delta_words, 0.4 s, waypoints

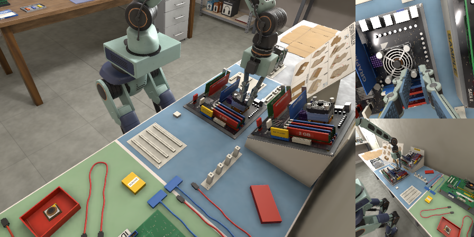R 283 534 692, 1 100 0, 74 0 -67, 18. Base. Camera 630, 3 69 73, 100 -5 0

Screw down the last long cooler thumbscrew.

R right 0 tipnear 1 ccw 55 B500500500
